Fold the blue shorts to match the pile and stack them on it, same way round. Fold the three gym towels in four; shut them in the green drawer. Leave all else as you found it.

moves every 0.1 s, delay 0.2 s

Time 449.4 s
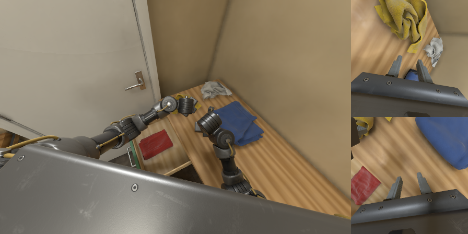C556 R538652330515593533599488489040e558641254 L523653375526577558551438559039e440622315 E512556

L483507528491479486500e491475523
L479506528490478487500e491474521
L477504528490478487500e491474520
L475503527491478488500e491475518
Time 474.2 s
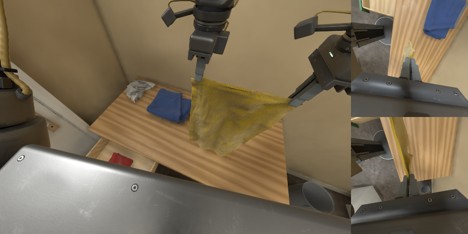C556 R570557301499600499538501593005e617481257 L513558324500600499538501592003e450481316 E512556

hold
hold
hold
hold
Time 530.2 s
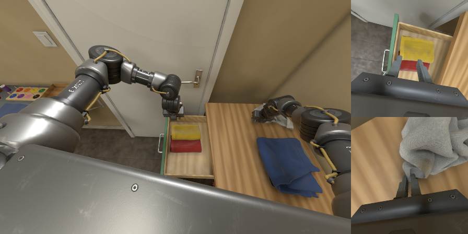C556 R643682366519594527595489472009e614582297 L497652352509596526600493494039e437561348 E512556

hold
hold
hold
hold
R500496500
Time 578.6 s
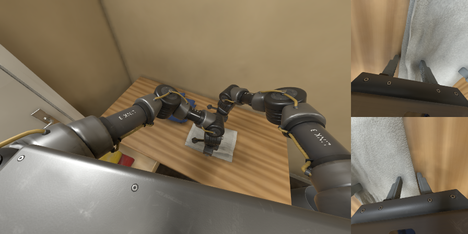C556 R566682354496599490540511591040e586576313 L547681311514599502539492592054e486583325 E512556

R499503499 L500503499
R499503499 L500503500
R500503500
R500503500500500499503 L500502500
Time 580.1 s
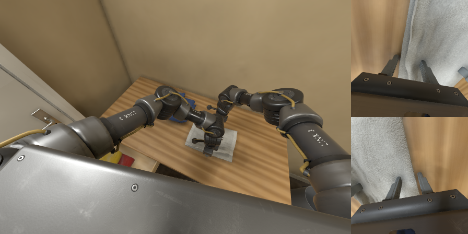C556 R566683354496599490540510591043e585577313 L548683311514599503539492592057e486584324 E512556

R499503498500500501500 L501502501
R500503499499500501495 L501503501500500500490
R499503498 L501503502
R500503499499500500494 L500502501500500500496
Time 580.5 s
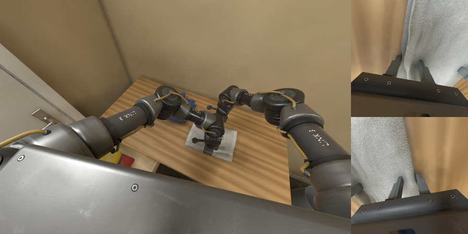C556 R566683353495599490540512591031e585577313 L548683312515599504539491592040e487584324 E512556

R500503499499500500500 L501502501
R500503500499500500496 L501503501500500499492
R500503499499500501500 L501503502501500499500
R500503499499500501495 L500503501501500500494
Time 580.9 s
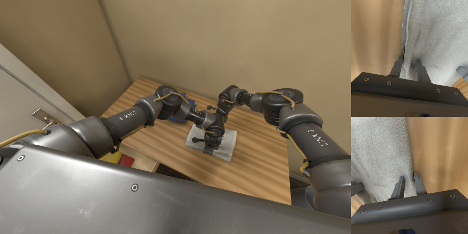C556 R565683352494599487540514591023e584577314 L549682313515599505539489592028e487584325 E512556

R500503499 L500503502501500500500
R500504499498500500495 L500503502501500499492
R500503499498500501500 L501503502502500499500
R500503499498500501493 L500503502502499499492
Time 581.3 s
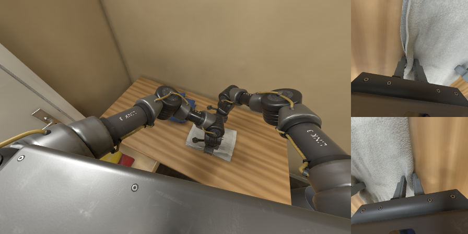C556 R565683352493599486539516591018e584578314 L549682314516598507538487591022e487584325 E512556

R500504499497500501493 L501503503503499499492
R500504499497500501495 L500503503503499499494
L500503502502500499494
R500503500 L499503502501500500494
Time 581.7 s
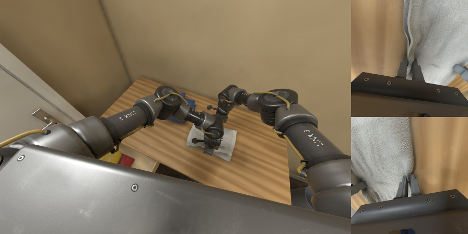C556 R565683351492598482539520590009e581579314 L549682314518598511537483591012e486584325 E512556

L499503502500500500494
L499503501500500500495
L499503501
hold
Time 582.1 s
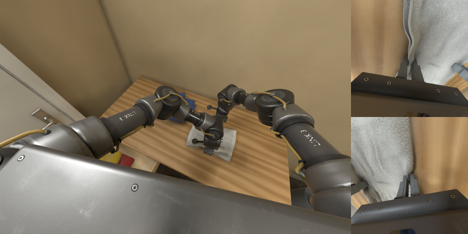C556 R565682351491598481539521590007e580579314 L549682315519597513537480591011e486584325 E512556

hold
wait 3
R500500500 L499500501499500501500
R500496500 L500496501e498501501
R500491500501500499500 L500491502499500501500e496501502
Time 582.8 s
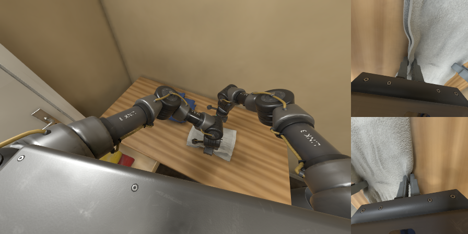C556 R565682351491598481539521590006e581578314 L549682314519597513537480591011e486584325 E512556

R500487500502500499500 L499487501499500501500e496499503
R500483500502499499490 L500483500498500501500
R500480499502499499500 L500481500
R500478499502499499500 L499478501498500501500
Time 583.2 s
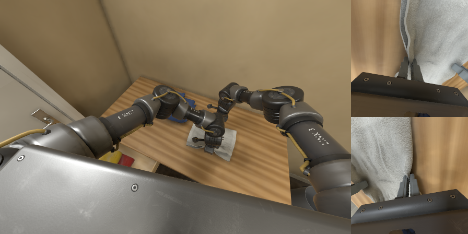C556 R565677351492598483539519590005e585574314 L549677314518598511537483591009e485584326 E512556

R500476500502500499500 L497476502
R499473500502503499500 L495473503499503502500
R499470500502506499500 L493471503499506502500
R498467500501507499500 L491467504499507502500e495471512
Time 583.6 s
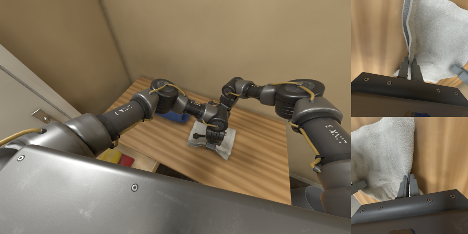C556 R564667351494599486540515590005e592567313 L548667315517598509538485591009e483577329 E512556

R498465500501508499500 L490465505499508502500e493466513
R498464500501509499500 L489465506499509502500e492468512
R498466500501509499500 L489466506499509502500e490472511
R498470500501508499500 L490470505499508502500
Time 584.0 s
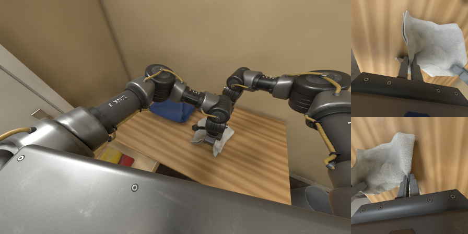C556 R564655351494599488549513586005e596560313 L545655317515599507547487587009e482568333 E512556

R498473501501506499500e506477498 L491473505500507501500
R499478500501505500500e504475499 L493478504500505501500e494478505
R500483500500504500500 L494483503500503501500e495478503
R500489500 L497489502
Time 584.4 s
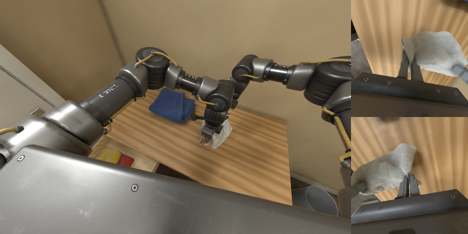C556 R563641351494599491557511581005e600549312 L541641319514599505557488581009e478556337 E512556

hold
R500500500 L500500500
hold
L500500500500501500500
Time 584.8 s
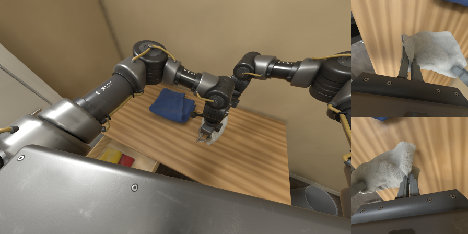C556 R563640351493599491559511580005e600547312 L540640320513599504558489580009e477553338 E512556

hold
hold
hold
hold
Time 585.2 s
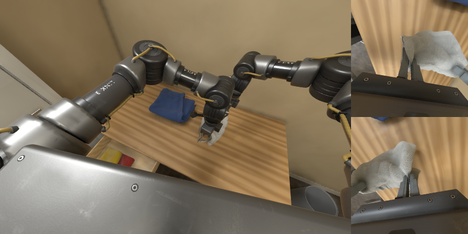C556 R563640351493599491559511580005e600547311 L540640320513599504559489580009e477553337 E512556

hold
hold
hold
hold
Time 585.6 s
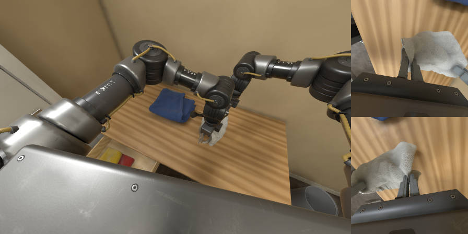C556 R563640351493599491559511580005e600547311 L540640320513599504559489580009e477553337 E512556

hold
hold
hold
hold
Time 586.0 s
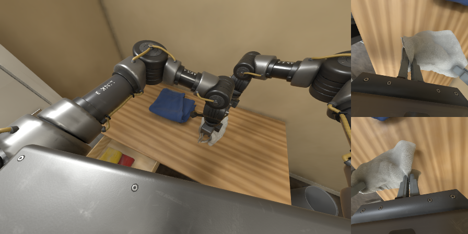C556 R563640351493599491559511580005e600547311 L540640320513599504559489580009e477553337 E512556

hold
hold
hold
hold
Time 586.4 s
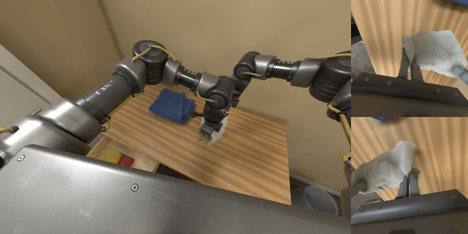C556 R563640351493599491559511580005e600547311 L540640320513599504559489580009e477553337 E512556

hold
hold
hold
hold
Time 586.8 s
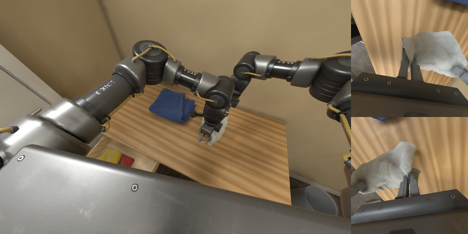C556 R563640351493599491559511580005e600547311 L540640320513599504559489580009e477553337 E512556

hold
hold
hold
hold
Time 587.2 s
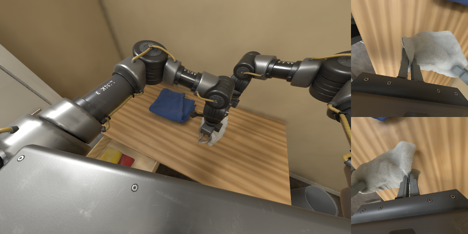C556 R563640351493599491559511580005e600547311 L540640320513599504559489580009e477553337 E512556

hold
hold
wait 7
R496498499501503499500 L493497502500502500500
R491496499501506499500 L486495505500505500500
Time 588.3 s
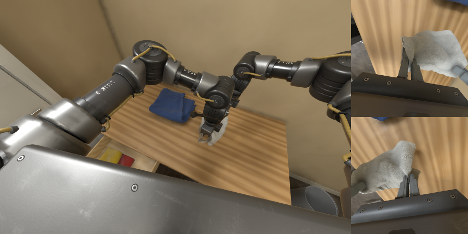C556 R563640351493599491559511580005e600547311 L540640320513599504559489580009e477553337 E512556

R486494498501509499500 L480494508501508500500
R483493498500512499500e496495503 L476493510501511501500
R481491496500514499500e492491503 L471492512501514502500
R479490496501516499500e491490503 L468491513501516502500
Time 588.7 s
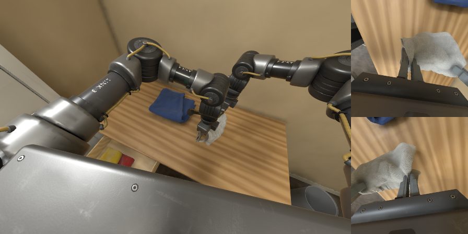C556 R560638351494600492565510575005e600547312 L535638322514599504564488576009e472551340 E512556

R478490496501517499500 L466490513501517501500
R477489496501517499500e491493503 L465489514501517501500
R477489496501517499500e489488503 L465489515502517501500
R476489496501517499500 L465489515502517501500
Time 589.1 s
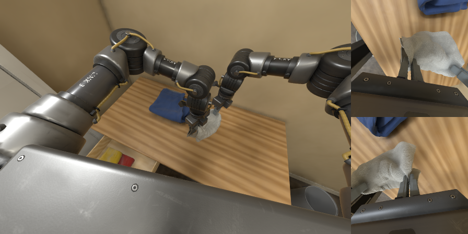C556 R551634349494600495582508557005e595543313 L521634328513599502581488558009e456546345 E512556

R478490496500517499500 L466490514501517502500
R478490496500517499500 L467490513501517502500
R481491497501516499500 L471491512501515501500
R483492497501514499500e488493503 L474492511501513501500
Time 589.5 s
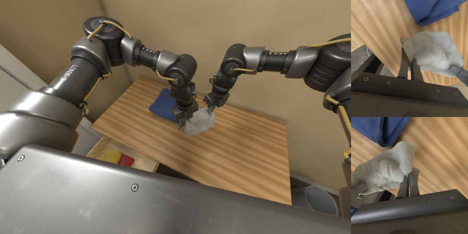C556 R541629347494600497593506536005e590540315 L507629334511599502593489536009e442541347 E512556

R486494497501510500500e489489502 L479494509501510501500
R489495498500507500500e492489501 L483495507501507501500
R495497498500504500500e496494500 L491497503
R499499499 L497499501
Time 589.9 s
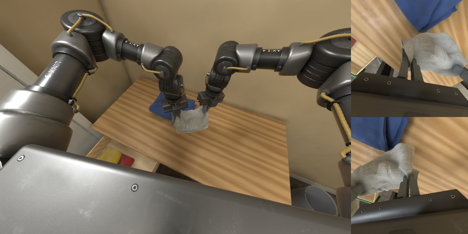C556 R535627346495600499598505520005e587538316 L497627338511599501597489521009e434539347 E512556

hold
hold
hold
hold
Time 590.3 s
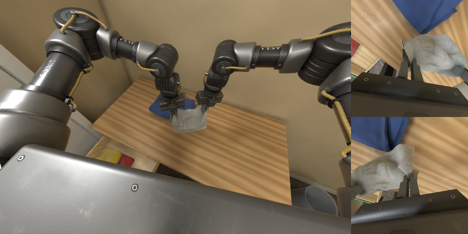C556 R534626346495600500598505517005e586536316 L495626339510599501598490518009e431537347 E512556

hold
hold
hold
hold
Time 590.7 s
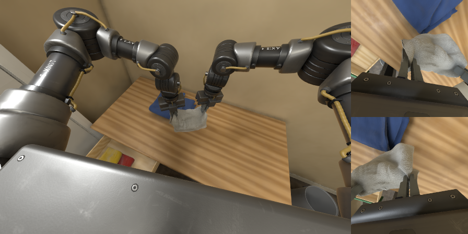C556 R534626346495600500598505517005e586536316 L495626339510599501598490518009e431538347 E512556

hold
hold
hold
hold
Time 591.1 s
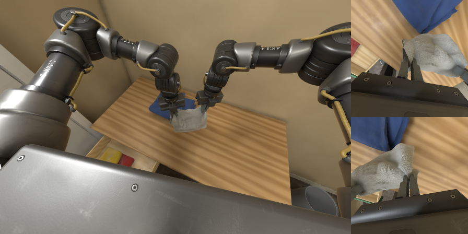C556 R534626346495600500598505517005e585536316 L495626339510599501598490518009e431538347 E512556

hold
hold
hold
hold
